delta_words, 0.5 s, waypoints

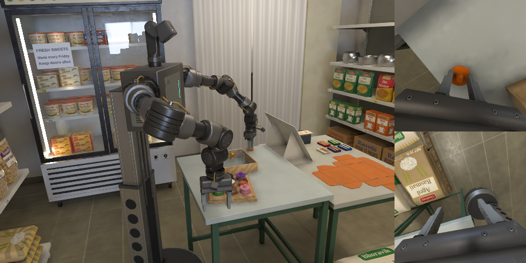R 40 609 942, 0 100 0, -99 0 -13, 80. L 331 764 1894, 0 100 0, -49 0 -87, 32. Camera 786, -2 31 95, 100 5 0

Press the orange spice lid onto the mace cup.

R left 1 tipaway 0 L left 1 tipaway 0 close 32
